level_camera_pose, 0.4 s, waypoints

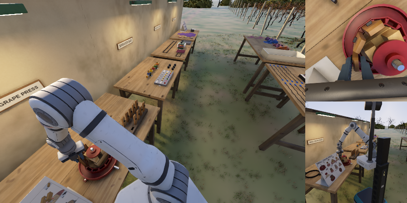R -429 703 280, 0 100 0, 79 0 61, 19. Base. Camera 844, 0 67 75, 100 0 0
R393676320500600500579500561019 B500500500

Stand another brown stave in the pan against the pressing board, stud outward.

R393668321500600500579500561019 B501500500
